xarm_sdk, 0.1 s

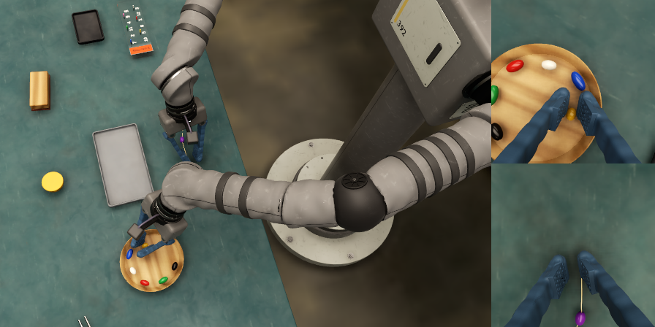R 589 -11 16, -5 34 -94, 99 14 0, 12. L 762 167 21, 45 13 -88, 28 -96 0, 10. Camera 752 478 1203, -22 -34 -92, -94 33 10
right.set_servo_cartesian([588.7, -11.5, 16.4, 179.7, -20.3, 98.4])
right.set_gripper_position(81)
left.set_servo_cartesian([761.6, 167.3, 21.1, 180.0, -28.0, 16.1])
left.set_gripper_position(67)

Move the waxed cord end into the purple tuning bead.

right.set_servo_cartesian([588.4, -9.9, 16.9, 179.8, -20.3, 98.4])
right.set_gripper_position(82)
left.set_servo_cartesian([761.6, 167.3, 21.1, 179.9, -28.1, 16.1])
left.set_gripper_position(51)
